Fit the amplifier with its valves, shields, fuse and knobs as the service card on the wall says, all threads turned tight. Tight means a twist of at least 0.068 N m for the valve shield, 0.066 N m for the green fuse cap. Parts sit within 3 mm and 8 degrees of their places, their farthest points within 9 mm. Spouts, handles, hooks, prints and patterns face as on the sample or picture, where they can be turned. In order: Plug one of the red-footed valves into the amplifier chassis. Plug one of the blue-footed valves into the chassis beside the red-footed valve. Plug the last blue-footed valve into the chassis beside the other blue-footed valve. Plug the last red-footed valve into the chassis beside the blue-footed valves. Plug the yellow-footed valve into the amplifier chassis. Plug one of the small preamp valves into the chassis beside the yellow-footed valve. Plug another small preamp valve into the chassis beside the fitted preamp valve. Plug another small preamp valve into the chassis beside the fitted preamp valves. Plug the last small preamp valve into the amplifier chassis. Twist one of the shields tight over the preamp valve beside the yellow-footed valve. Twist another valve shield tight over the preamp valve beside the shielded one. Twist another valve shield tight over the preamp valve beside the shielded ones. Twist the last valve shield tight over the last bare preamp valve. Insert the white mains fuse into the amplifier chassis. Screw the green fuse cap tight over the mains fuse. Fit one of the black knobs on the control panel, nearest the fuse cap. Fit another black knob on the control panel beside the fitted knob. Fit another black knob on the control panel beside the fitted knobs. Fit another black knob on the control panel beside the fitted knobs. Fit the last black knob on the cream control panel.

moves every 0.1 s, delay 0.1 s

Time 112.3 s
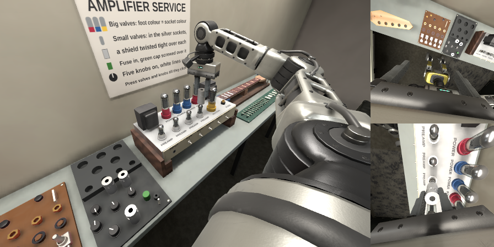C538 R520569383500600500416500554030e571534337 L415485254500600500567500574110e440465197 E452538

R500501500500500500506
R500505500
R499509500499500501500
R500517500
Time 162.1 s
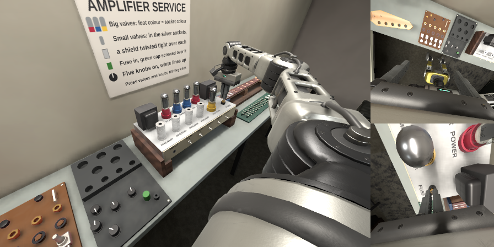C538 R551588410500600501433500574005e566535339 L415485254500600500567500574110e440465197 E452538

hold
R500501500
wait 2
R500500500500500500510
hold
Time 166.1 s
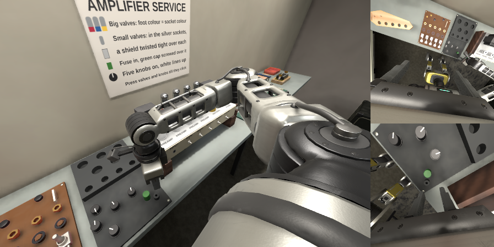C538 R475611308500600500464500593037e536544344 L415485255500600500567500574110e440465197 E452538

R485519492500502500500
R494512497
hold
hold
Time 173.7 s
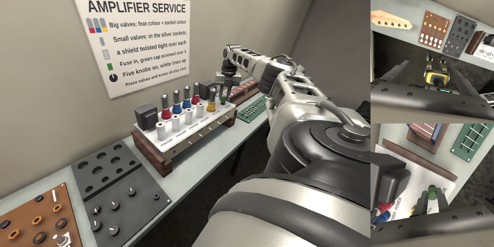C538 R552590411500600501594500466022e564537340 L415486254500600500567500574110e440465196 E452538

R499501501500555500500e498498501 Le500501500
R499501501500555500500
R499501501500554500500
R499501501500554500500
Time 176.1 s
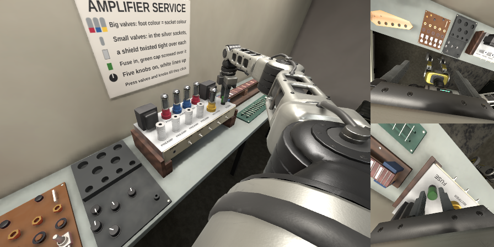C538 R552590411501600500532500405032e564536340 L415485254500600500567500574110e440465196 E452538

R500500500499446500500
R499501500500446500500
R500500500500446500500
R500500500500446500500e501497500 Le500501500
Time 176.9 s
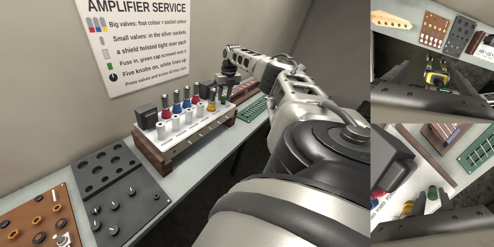C538 R552590411500600501593500537032e565536340 L415485254500600500567500574110e440465196 E452538

R500500500500445500500
R500500500500445500500
R500500500500446500500
R500500500500446500500e499497500 Le500501500
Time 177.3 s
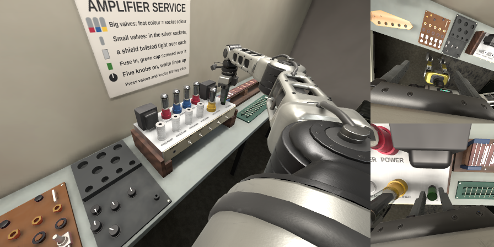C538 R552590411499600501537500593032e565537339 L415485255500600500567500574110e440465196 E452538

R500500500500446500500
R500500500500446500500
R500500500500446500500
R500500500500446500500
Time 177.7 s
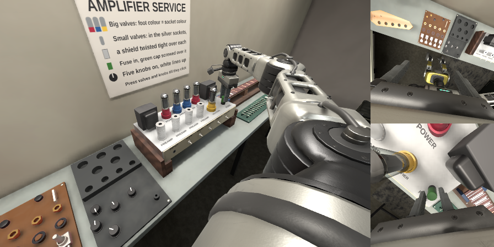C538 R552590411499600500449500586032e564536340 L415485254500600500567500574110e440465197 E452538

R500500500500446500500
R500500500500446500500
R500500500500447500500
R500500500500457500500
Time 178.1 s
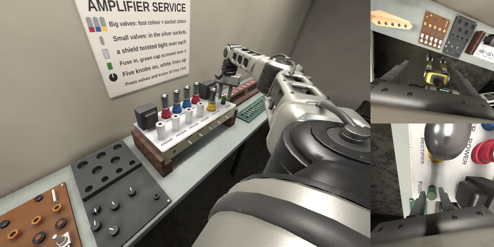C538 R552590411499600499406500533032e563536340 L415485254500600500567500574110e440465197 E452538

R500500500500469500500e501497500
R500500500500483500500
hold
hold
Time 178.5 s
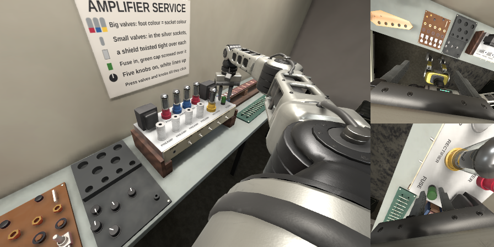C538 R552590411500600499400500504032e563536340 L415485255500600500567500574110e440465196 E452538

R500500500500500500487
hold
hold
hold
R500500500500503500496
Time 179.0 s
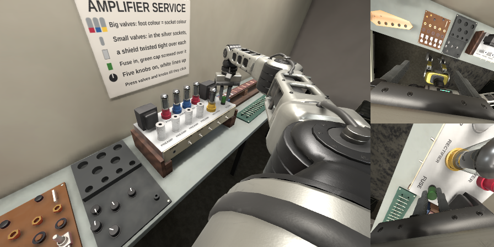C538 R552590411500600499400500504022e563536340 L415485254500600500567500574110e440465196 E452538

R500500500500516500500
R500500500500531500500
R500500500500543500500
R499500500500551500500
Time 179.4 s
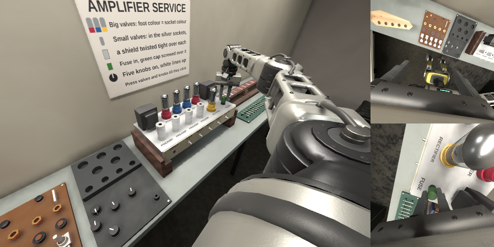C538 R552590411499600499406500535022e564536340 L415485254500600500567500574110e440465196 E452538

R499500500500554500500
R499500500500554500500
R499500500500554500500e501497500 Le500501500
R499500500500554500500
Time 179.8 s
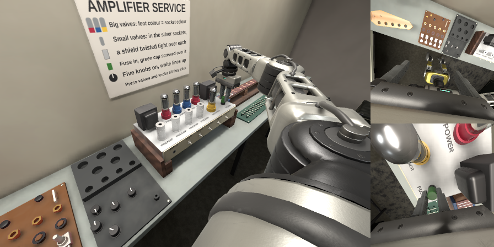C538 R552590411499600500460500592022e564536340 L415485254500600500567500574110e440465196 E452538

R499500500500554500500
R499500501500554500500
R499500501500554500500
R499500501500551500500
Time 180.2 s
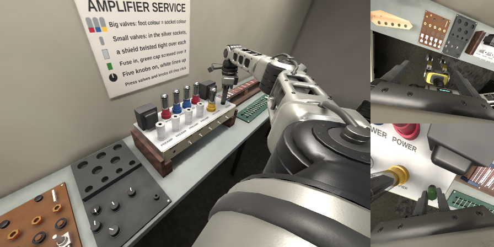C538 R552590411499600501539500592022e565536340 L415485254500600500567500574110e440465197 E452538

R499500501500532500500
hold
hold
R499500501500500500500
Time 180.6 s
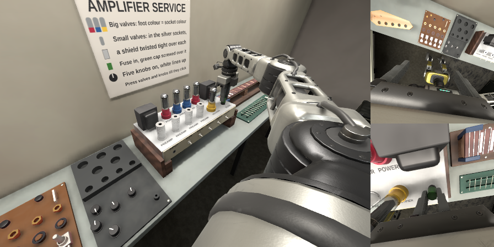C538 R552590411500600501571499571022e565536340 L415485254500600500567500574110e440465197 E452538

hold
hold
R499500501500522500500
R499500501500544500500
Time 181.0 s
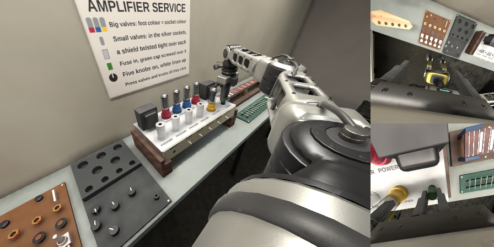C538 R552590411500600501574499567022e565536340 L415485254500600500567500574110e440465197 E452538

R499500501500553500500e498498502
R499500501500554500500
R499500501500554501500
R499500502500554501500
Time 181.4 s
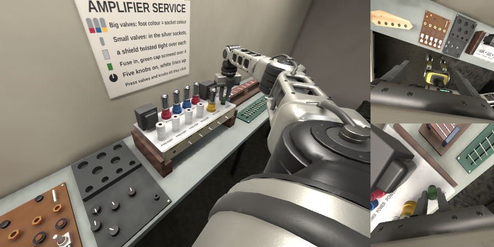C538 R552590411501600501600499495022e565537340 L415486255500600500567500574110e440465196 E452538

R500500502500554500500
R500500502500555500500
R500500501500555500500e500498501
R500500501501554500500
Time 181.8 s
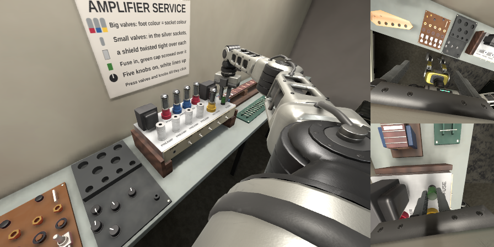C538 R552590411501600499565499424022e564536340 L415485254500600500567500574110e440465196 E452538

R500500501500554500500
R500500501500554500500
R500500501501554500500
R500500501501554500500
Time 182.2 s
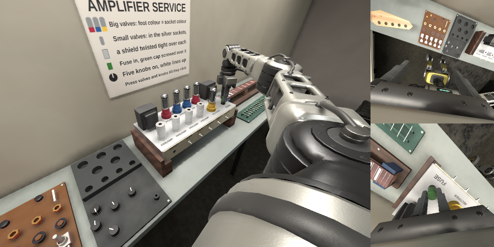C538 R552590411501600499490499400022e563536340 L415485254500600500567500574110e440465197 E452538

R500500501500555500500e500498501
R500500501500553500500
R500500501500543500500
R500500500501531500510
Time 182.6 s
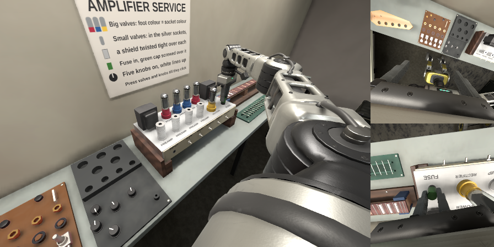C538 R552590411500600499423499436022e563536340 L415485254500600500567500574110e440465197 E452538

R500500500501517500500
hold
hold
R500500500499497500500
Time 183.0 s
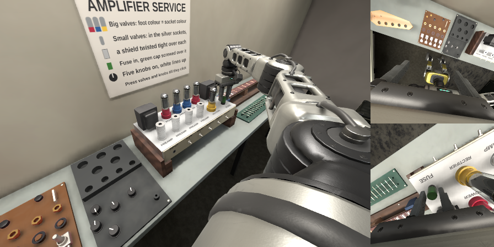C538 R552590411500600500411499454032e564536340 L415485254500600500567500574110e440465197 E452538

R500500500500484500500
R500500500500469500500
R501500500500457500500
R500500500500449500500
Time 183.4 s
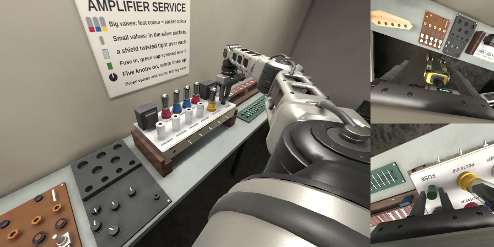C538 R552590411500600499430499429032e563536340 L415485254500600500567500574110e440465197 E452538

R500500500500446500500e501498500
R500500500500446500500
R500500500500446500500
R500500500500446500500
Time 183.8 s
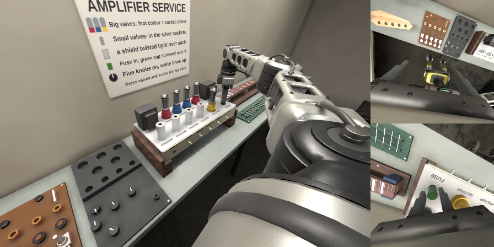C538 R552590411500600500502500400032e563536340 L415485255500600500567500574110e440465196 E452538

R500500500500446500500
R500500500500446500500
R500500500500446500500e501497500 Le500501500
R500500500500446500500
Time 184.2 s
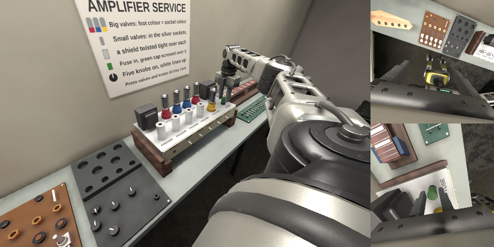C538 R552590411501600500580499440032e564536340 L415485254500600500567500574110e440465196 E452538

R500500500500446500500
R500500500500445500500
R500500500500446500500
R500500500500446500500
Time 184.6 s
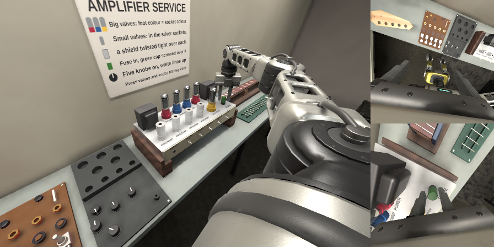C538 R552590411500600501600500508032e565536340 L415485254500600500567500574110e440465196 E452538

R500500500500446500500
R500500500500446500500
R500500500500446500500
R500500500500446500500e499497500 Le500501500
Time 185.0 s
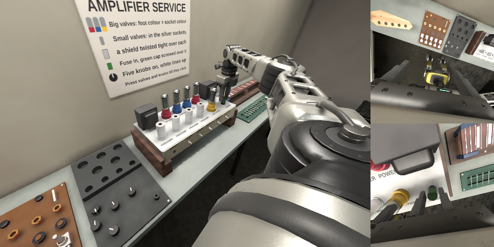C538 R552590411500600501563500577032e565537340 L415485254500600500567500574110e440465196 E452538

R500500500500446500500
R500500500500446500500
R500501500500445500500
R500500500500445500500
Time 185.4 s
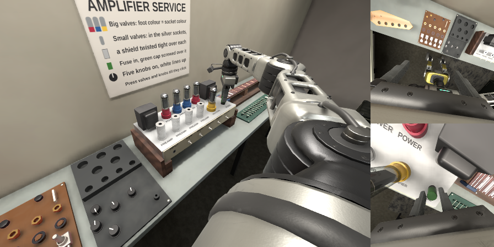C538 R552590411499600500488500599032e564536340 L415485254500600500567500574110e440465197 E452538

R500500500500446500500
R500500500500446500500
R500500500500446500500
R500500500500448500500e500497501
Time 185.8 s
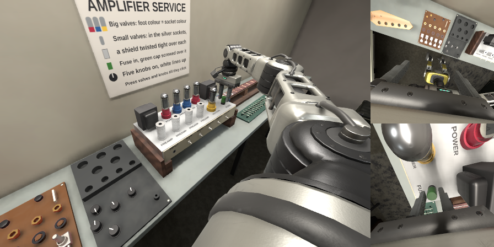C538 R552590411499600499419500559032e564536340 L415485254500600500567500574110e440465197 E452538

R500500500500457500500
R500500500500469500500
R500500500500483500500
hold
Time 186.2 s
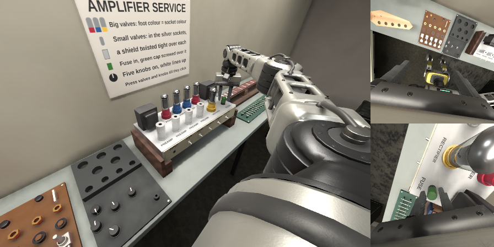C538 R552590411500600499400500506032e563536340 L415485255500600500567500574110e440465196 E452538

hold
R500500500500500500487
hold
hold
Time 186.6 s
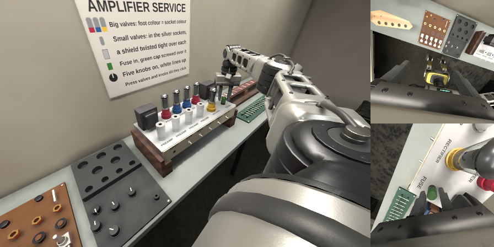C538 R552590411500600499400500504022e563536340 L415485254500600500567500574110e440465196 E452538

hold
R500500500500503500496
R500500500500515500500
R500500500500529500500
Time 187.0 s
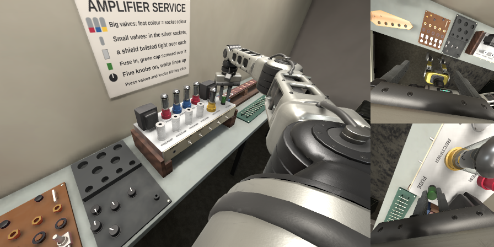C538 R552590411500600499401500514022e563536340 L415485254500600500567500574110e440465196 E452538

R500500500500539500500
R499500500500546500500
R499500500500549500500
R499500500500549500500
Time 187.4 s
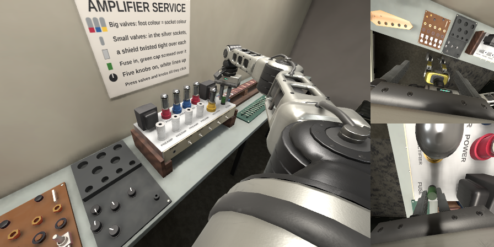C538 R552590411499600500430500571022e564537340 L415485254500600500567500574110e440465196 E452538

R499500500500549500500e502498500
R499500500500549500500
R499500501500549500500
R499500501500550500500
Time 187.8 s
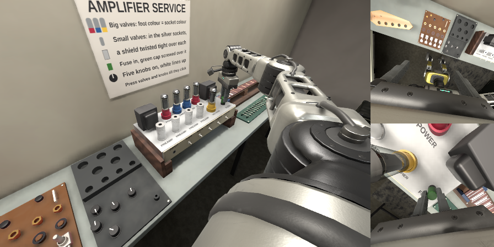C538 R552591411499600500495500600022e564537340 L415486255500600500567500574110e440465196 E452538

R499500501500550500500
R499500501500549500500
R499500501500549500500e500498501
R499500501500548500500
